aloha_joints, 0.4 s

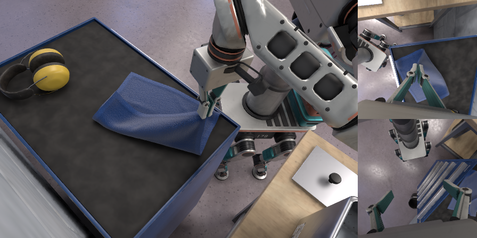R joints 118 10 -84 107 -97 112 -118, 342 12 1183, 0 0 -100, 0 100 0, 144. L joints 100 69 -82 109 147 -133 26, 472 429 1107, 1 1 -100, 90 43 1, 3. Torso joints 328. Camera 600 776 1596, -11 -54 -83, -99 5 10
[1.753, 1.205, -1.435, 1.902, 2.574, -2.320, 0.448, 0.02, 2.062, 0.181, -1.459, 1.875, -1.690, 1.960, -2.051, 1.00, 0.328]

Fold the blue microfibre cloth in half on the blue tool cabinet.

[1.692, 1.223, -1.403, 2.029, 2.549, -2.269, 0.330, 0.00, 2.062, 0.182, -1.460, 1.876, -1.691, 1.960, -2.051, 1.00, 0.328]
